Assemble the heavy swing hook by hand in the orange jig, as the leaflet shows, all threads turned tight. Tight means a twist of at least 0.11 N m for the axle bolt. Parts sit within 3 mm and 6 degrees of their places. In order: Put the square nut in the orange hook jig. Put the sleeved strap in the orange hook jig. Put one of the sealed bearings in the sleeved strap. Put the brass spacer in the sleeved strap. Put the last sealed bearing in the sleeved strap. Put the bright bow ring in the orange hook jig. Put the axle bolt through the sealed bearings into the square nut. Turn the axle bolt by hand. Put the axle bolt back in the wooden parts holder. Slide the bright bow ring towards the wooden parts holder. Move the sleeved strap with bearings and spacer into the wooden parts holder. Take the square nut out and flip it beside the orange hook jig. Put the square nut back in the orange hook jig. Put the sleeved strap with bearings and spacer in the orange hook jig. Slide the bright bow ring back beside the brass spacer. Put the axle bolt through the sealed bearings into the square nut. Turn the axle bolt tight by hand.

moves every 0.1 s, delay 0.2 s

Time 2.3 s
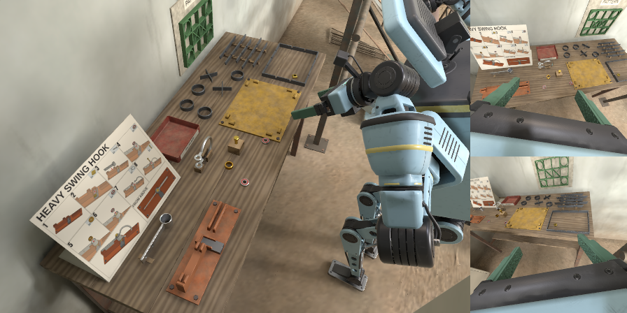C550 R662674571415552504503498600110e770674532 L550639405439567543566512574110e587650320

hold
L499501501
L495504506501501500500
L488509513502502500500
L481516521502503500500
L477523529503504500500
L476529534504506501500
L477535535505507501500
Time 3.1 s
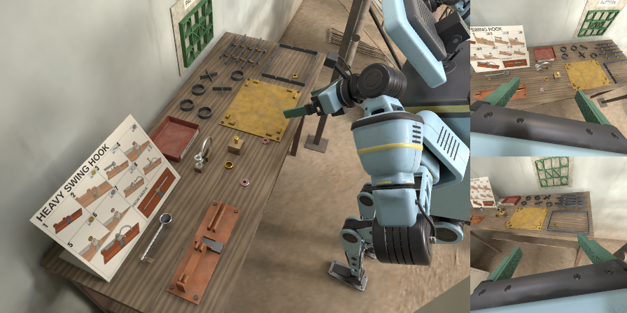C550 R662674571415552504503498600110e770674532 L545643410441566546568511572110e585650321

L481539535506508501500
L486542534506509500500
L492542531505509499500
L498537526505509499500e492506504
L502531520505508500500e495505503
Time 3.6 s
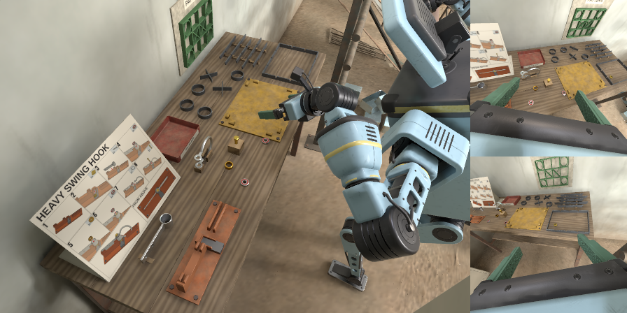C550 R662674571415552504503498600110e770674532 L533662429448561559577505563110e579652325

L503523514503506500500e495506502
L502513508502503499500e496504502
L501505503e499503499
hold
hold
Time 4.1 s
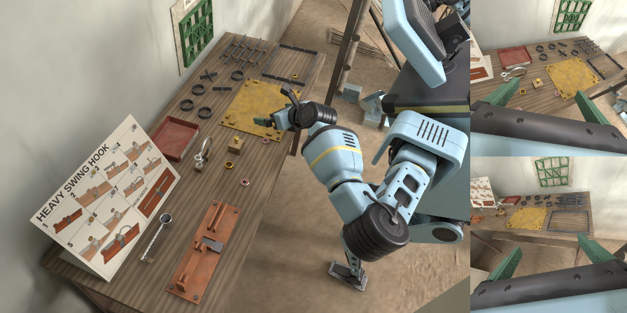C550 R662674571415552504503498600110e770674532 L533677439456558569585500553110e576654327

L500500500
hold
L499501499
L496502497
L493504495501498500500e500509498
L490507493502496500500e500515497
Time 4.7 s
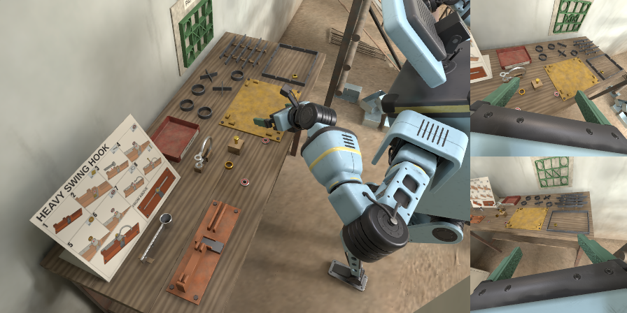C550 R662674571415552504503498600110e770674532 L533678439456557569585500553110e576655326

L488510493502496499500e498522497
L486513493502496498500e497525498
L485516494502496499500e495528500
L486519498502496499500e493532504
L488522503502497498500e491534508
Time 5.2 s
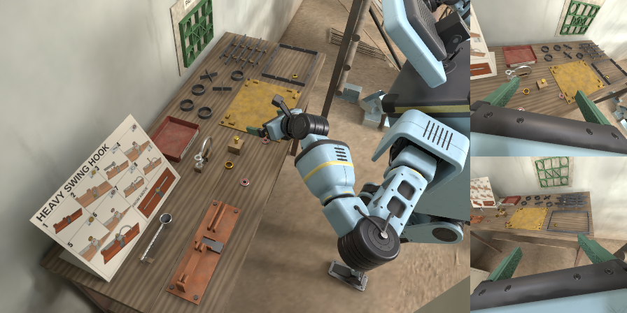C550 R662674571415552504503498600110e770674532 L526683435453556568581497559110e575665325

L490523510501498498500e488536511
L493523517e485535516
L497521522500501499500e484532521
L500519526499503500500e483527525
L503517530498504501500e483524525
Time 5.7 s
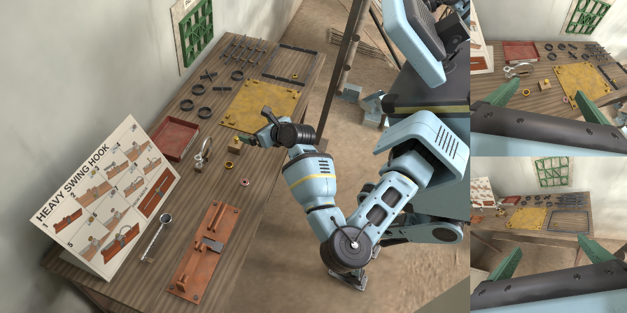C550 R662674571415552504503498600110e770674532 L520695440452556568578493562110e569684330

L505515531498504501500e483519527
L507511530498504502500e485513526
L507508527498504502500e487510523
L507506523498503502500e489507521
L506505518498503502500e491504516
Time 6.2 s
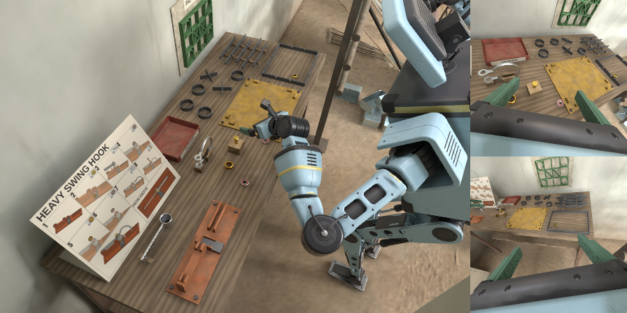C550 R662674571415552504503498600110e770674532 L523703456456557569583496556110e560696345

L504502512499502502500e494502511
L502501506e497501505
hold
hold
R495504501500500500460 L501500500
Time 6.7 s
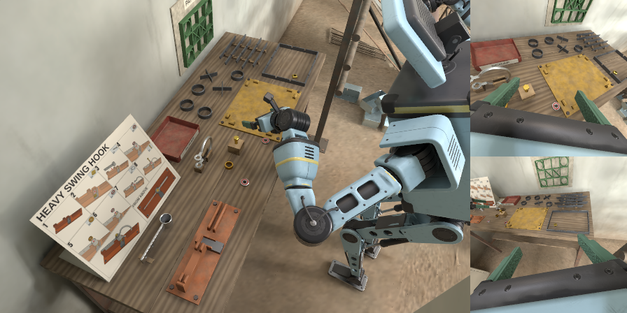C550 R662674571415552504503498600110e770674532 L525705463456557569585500553110e556698352

R490509502500499499460
R481516503500499498460
R472523504500499497460
R465530505500498497467
R460533506499498497500
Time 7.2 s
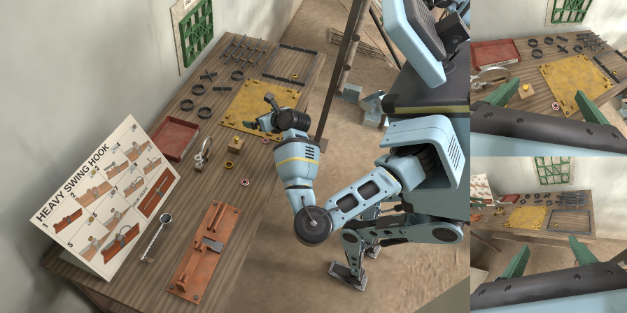C550 R655679572416554503502498600070e768673536 L525705463456557569585500553110e556698352

R459535507499498496500
R459535507500498496500
R459535507500498497500
R459534507500498497500
R459535507500498496500
